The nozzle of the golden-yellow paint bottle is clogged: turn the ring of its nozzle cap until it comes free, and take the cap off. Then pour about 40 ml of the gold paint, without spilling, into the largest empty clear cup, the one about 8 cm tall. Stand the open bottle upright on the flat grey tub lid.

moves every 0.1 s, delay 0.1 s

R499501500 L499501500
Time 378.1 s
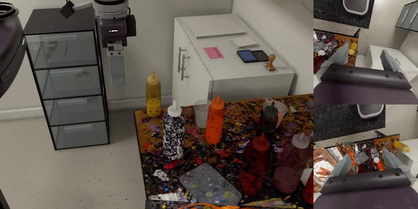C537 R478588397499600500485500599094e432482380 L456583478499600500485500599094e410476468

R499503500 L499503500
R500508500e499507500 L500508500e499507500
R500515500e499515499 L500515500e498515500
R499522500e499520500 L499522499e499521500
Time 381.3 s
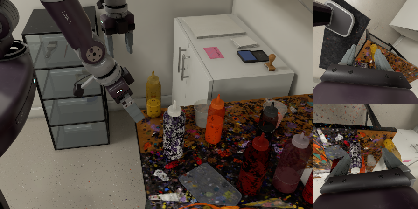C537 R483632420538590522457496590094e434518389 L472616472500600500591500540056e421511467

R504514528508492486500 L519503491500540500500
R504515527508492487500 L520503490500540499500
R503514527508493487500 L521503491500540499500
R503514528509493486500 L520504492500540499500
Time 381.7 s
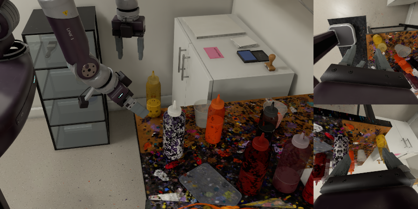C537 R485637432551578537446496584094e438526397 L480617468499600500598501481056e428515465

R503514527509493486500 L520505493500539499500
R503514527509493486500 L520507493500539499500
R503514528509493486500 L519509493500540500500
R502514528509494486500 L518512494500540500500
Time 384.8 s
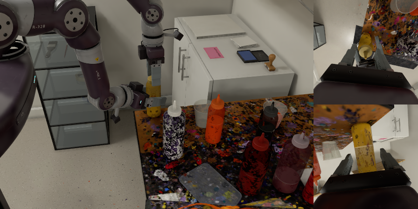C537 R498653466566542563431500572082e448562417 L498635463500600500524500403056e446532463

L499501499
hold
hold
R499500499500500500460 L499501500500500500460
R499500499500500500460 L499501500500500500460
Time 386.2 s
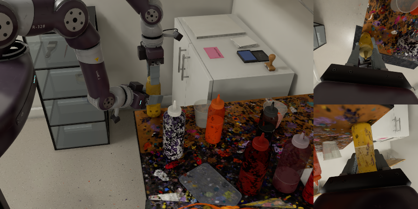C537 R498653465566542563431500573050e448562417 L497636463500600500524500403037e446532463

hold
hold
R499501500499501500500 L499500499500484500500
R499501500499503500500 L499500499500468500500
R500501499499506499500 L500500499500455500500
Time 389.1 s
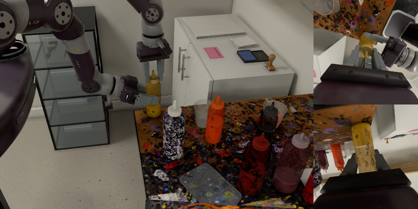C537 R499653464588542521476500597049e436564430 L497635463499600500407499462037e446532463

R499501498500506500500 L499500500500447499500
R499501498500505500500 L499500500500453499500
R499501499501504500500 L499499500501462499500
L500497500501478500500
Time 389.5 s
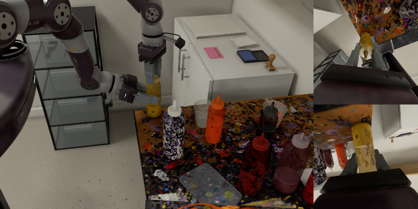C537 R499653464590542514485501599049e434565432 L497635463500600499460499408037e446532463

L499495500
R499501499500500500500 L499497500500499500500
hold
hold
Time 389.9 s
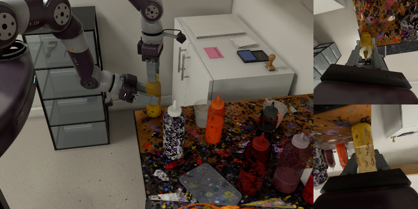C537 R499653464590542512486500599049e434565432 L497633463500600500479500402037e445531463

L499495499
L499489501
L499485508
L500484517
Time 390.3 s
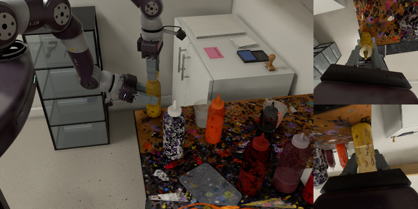C537 R499653463590542512486500599049e434565432 L497630464500600500479500402037e444530463

L500485532500502500500
R500500500 L500490543500507500500
R508494500 L497501542501522500500
R517486501502500500500 L495512535501536500500
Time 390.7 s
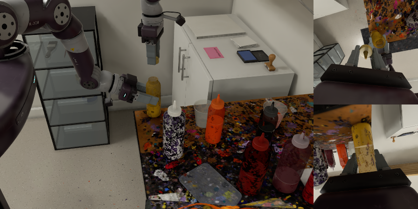C537 R500652463590542512486500599049e434565432 L498624479500600499470499404037e442527469

R524482502509499501500 L494518530501543500500
R528482503516499502500 L494519529501544500500
R527485503520499502500 L494518529501544499500
R525488503521499502500 L493518529501544500500
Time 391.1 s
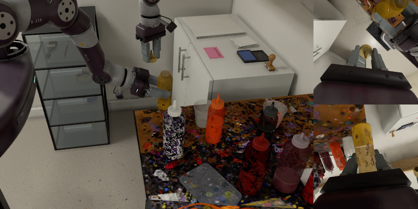C537 R511645465589542520486484598049e440561428 L495632492500600500419500441037e443531477

R524491503522499503500 L493518528501544500500
R525492503522500503500 L493518528501544500500
R525494502521500502500 L493518529501544500500
R524496502521499502500 L494518529501544500500
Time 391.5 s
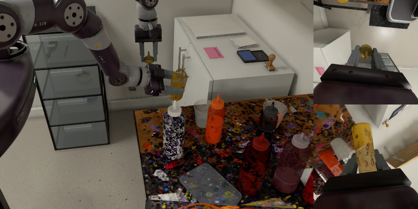C537 R522642467587538533488453587049e446561421 L493639505500600500400500503037e444536485

R523498502522499503500 L494517528501544500500
R522498502522500503500 L493517528501544500500
R521498502522500502500 L493518528500544500500
R520498502522500502500 L493518529500544500500
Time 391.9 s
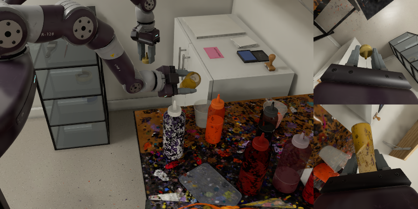C537 R532641468585530543490427568049e453567417 L490647518500600499423500564037e445542493

R518498502522499503500 L494518529501544500500
R515498501521499503500 L494517528502543500500
R511499501518500502500 L494514523501536499500
R506499501513500501500 L496510517501526499500
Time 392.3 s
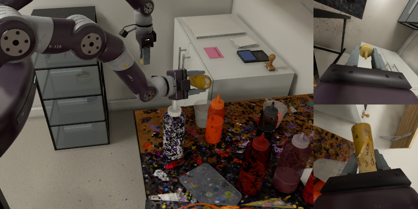C537 R540641469584519551494410543049e457575413 L488654530499600499477501597037e445550501

R502499500507500500500 L498505509501514500500
R500499499503500500500 L498502502501505500500
L499500499
hold
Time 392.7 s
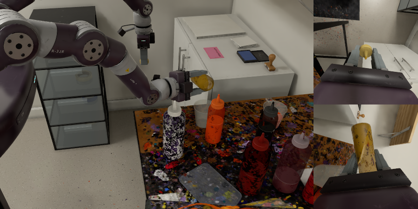C537 R541640470584515553495406534049e458578413 L487657534500600500496500600037e445553504

hold
hold
hold
hold
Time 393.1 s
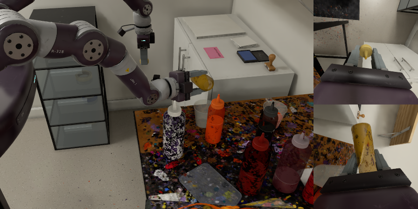C537 R541640470584515553495406534049e458578413 L487656534500600500496500600037e445553504

hold
hold
hold
hold
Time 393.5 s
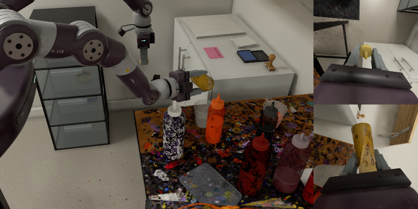C537 R541640470584515553495406534049e458578413 L487656534500600500496500600037e445553504

hold
hold
hold
hold
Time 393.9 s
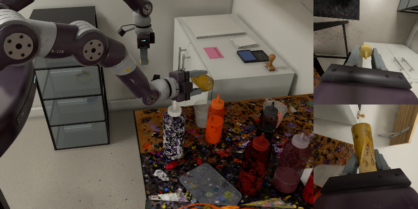C537 R541640470584515553495406534049e458578413 L487656534500600500495500600037e445553504

hold
hold
hold
R499498500507500500500
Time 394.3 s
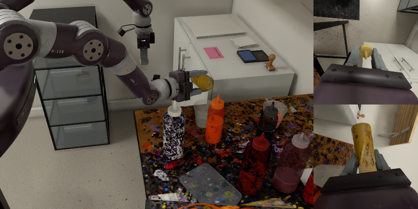C537 R541640470584515553495406534049e458578413 L487656534500600500495500600037e445553504

R499497500513500501500
R500495499515500502500
R500493498515500502500
R499493498515500502500
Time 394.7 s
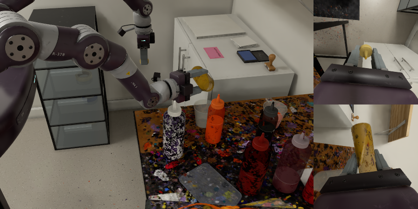C537 R541638470583508555498401517049e458580412 L487656534500600500496500600037e445553504

R499494498514500502500
R499496498512500501500
R499497498509500500500
R499498498507500500500
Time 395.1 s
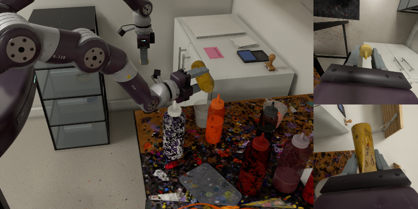C537 R541636470583499555501400498049e459582412 L487656534500600500496500600037e445553504

R499499498504500501500
R499500499502500500500
hold
hold
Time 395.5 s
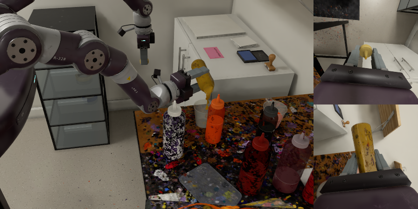C537 R541636469583497555501400492049e459584412 L487656534500600500496500600037e445553504

hold
hold
hold
R499499498
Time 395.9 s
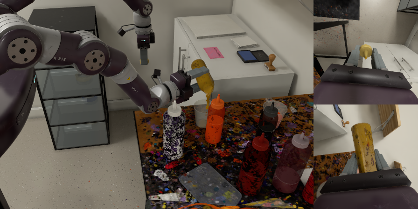C537 R541636469583497555501400492049e459584412 L487656534500600500496500600037e445553504

hold
hold
hold
hold
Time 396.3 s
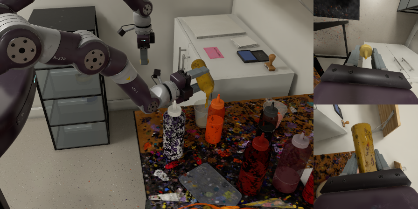C537 R541636469583497555501400492049e459583412 L487656534500600500496500600037e445553504

hold
hold
hold
hold
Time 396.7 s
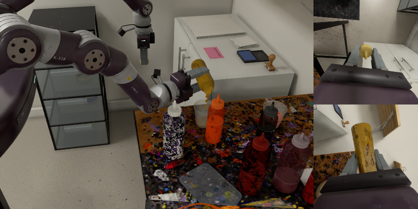C537 R541636469583497555501400492049e459583412 L487656534500600500496500600037e445553504

hold
hold
hold
hold
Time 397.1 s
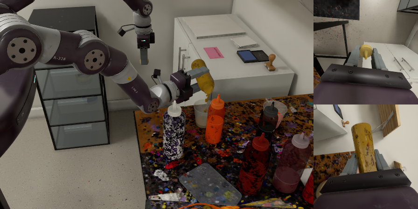C537 R541636469583497555501400492049e459583412 L487656534500600500496500600037e445553504

hold
hold
hold
hold
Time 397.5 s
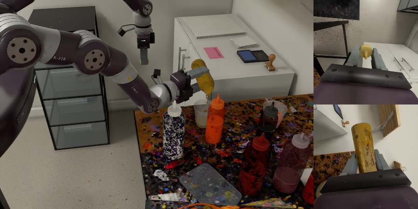C537 R541636469583497555501400492049e459583412 L487656534500600500496500600037e445553504

hold
hold
hold
hold
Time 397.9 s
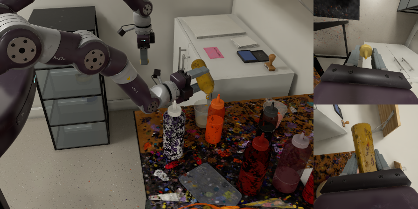C537 R541636469583497555501400492049e459583412 L487656534500600500496500600037e445553504

hold
hold
hold
hold
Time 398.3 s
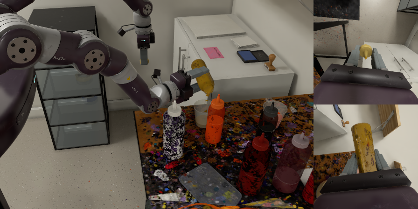C537 R541636469583497555501400492049e459583412 L487656534500600500496500600037e445553504

hold
hold
hold
hold
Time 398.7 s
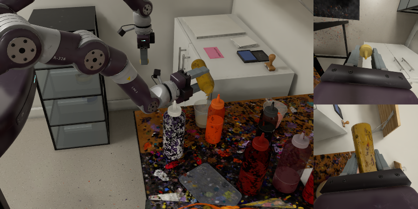C537 R541636469583497555501400492049e459583412 L487656534500600500496500600037e445553504

hold
hold
hold
hold
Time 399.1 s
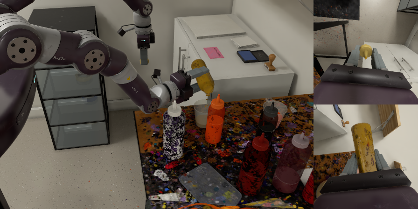C537 R541636469583497555501400492049e459583412 L487656534500600500496500600037e445553504

hold
hold
hold
hold
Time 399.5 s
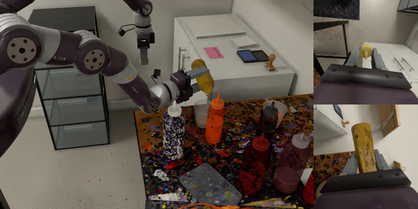C537 R541636469583497555501400492049e459583412 L487656534500600500496500600037e445553504

hold
hold
hold
hold
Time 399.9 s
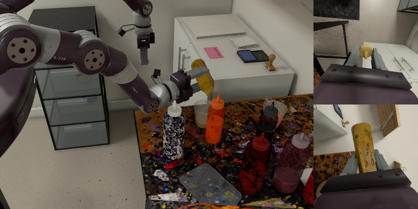C537 R541636469583497555501400492049e459583412 L487656534500600500496500600037e445553504

hold
hold
hold
hold
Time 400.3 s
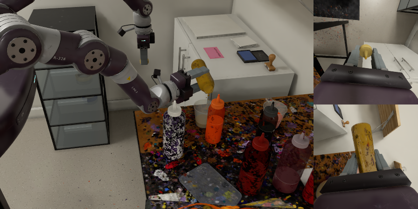C537 R541636469583497555501400492049e459583412 L487656534500600500496500600037e445553504

hold
hold
hold
hold
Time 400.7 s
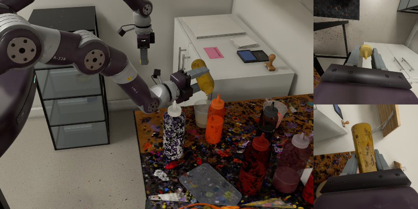C537 R541636469583497555501400492049e459583412 L487656534500600500496500600037e445553504

hold
hold
R499501499499500500500
R498503500492500499500
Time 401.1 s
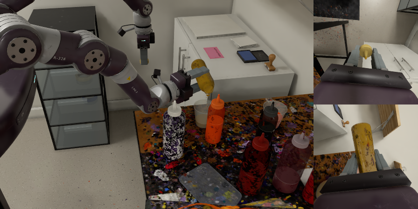C537 R541636469583497555501400493049e459583412 L487656534500600500496500600037e445553504

R498505502485500498500
R499506502482500498500
R499507501482500498500
R499508499482500497500
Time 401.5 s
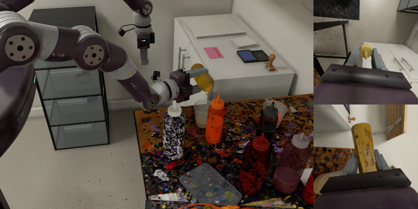C537 R541638470583506555498401514049e459581412 L487656534500600500496500600037e445553504

R499507498482500497500 L500500498
R499504498486500498500 L500500491500502500500
R500503499490500499500 L500501483500504500500
R500503498493500500500 L501503473500506500500
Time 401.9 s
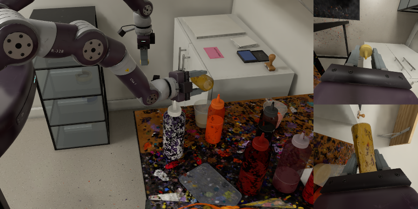C537 R541640470584516552494407537049e458578413 L487656531500600500498500600037e445552503

R499502498495500500500 L502503467500507500500
R499501498495500499500 L503503464500507500500
R499499497495500499500 L503503464499508500500
R497491492495500499500 L504503464499508500500
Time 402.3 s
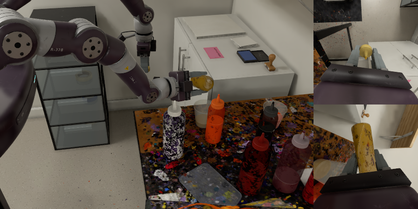C537 R541641469584520551493411545049e458577413 L489658517500600500508500600037e447549496

R495482486494500499500 L505503464499508500500
R493472477491500499500 L505502464500508500500
R492465470489501498500 L505501464500509500500
R492464465488501498500 L505501464500509500500
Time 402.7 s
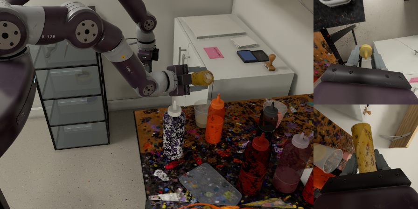C537 R539632462584524549492417555049e457566410 L491659502499600500520500598037e450548488

R493466463487500498500 L504501464499509500500
R494469460485500498500 L504501464499509500500
R495471457485501498500 L505501465500509499500
R496475455484501498500 L505502467500508499500
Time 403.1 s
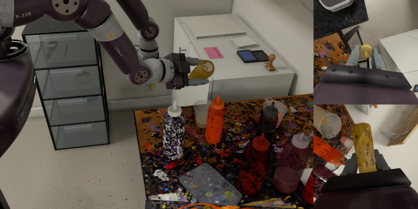C537 R536617445585531543489431571049e452546401 L493659487499600500533500594037e452547479

R497480453483501497500 L504503468499508500500
R498486453482501497500 L503504470499508500500
R498491453482501498500 L503504472500507500500
R499498454482500498500 L503505475500506500500
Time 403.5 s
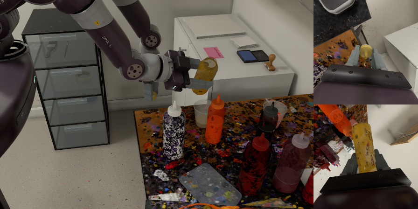C537 R535609426587537534487452587049e448534390 L496660473499600500545500590037e454548470

R500505456482500497500 L503506478499506499500
R501514458482501497500 L502506480499505499500
R501520460482501497500 L501507483500504500500
R501529461483501498500 L501508487500503500500
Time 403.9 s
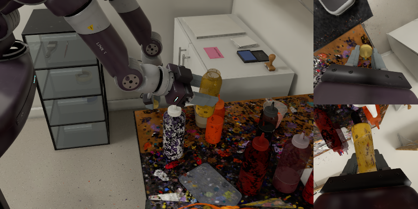C537 R536612407588541524485477596049e447531383 L497663464500600500552500586037e455550464

R502536463484501498500 L501510492500503500500
R503540468487501498500 L500511496
R502543472492501499500 L500509498
R502546475496501499500 L499508500
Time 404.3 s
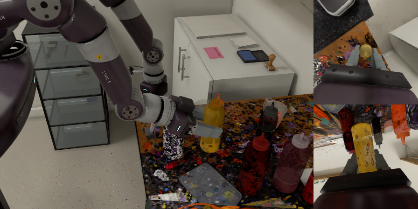C537 R538628393589542515485498599049e454540379 L498667461499600500555500584037e457553461

R502546477 L499508500
R501539482 L499507500
R500530487 L499505500
R499516493
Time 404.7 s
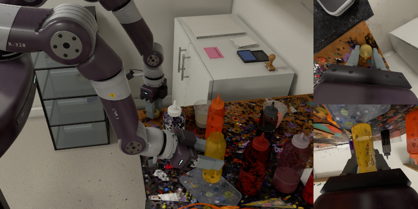C537 R539645384590542513485500599049e462555374 L498669461499600500554500584037e458556461

R498506498
hold
hold
hold
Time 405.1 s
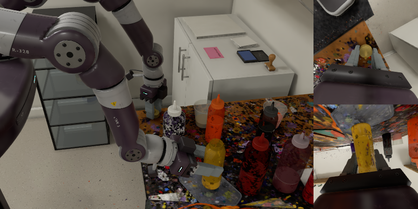C537 R539648383590542513485500599049e464559373 L498670461499600500554500584037e458556461

hold
L499501501
R500500501
hold
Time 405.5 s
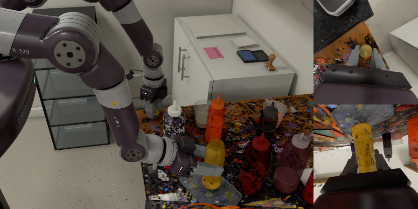C537 R539648383590542513485500599049e464559373 L498670461499600500554500584037e458556461

hold
hold
hold
hold
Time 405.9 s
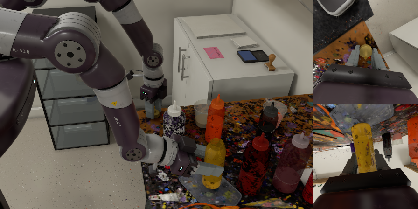C537 R539648383590542513485500599049e464559373 L498670461499600500554500584037e458556461

hold
hold
hold
hold
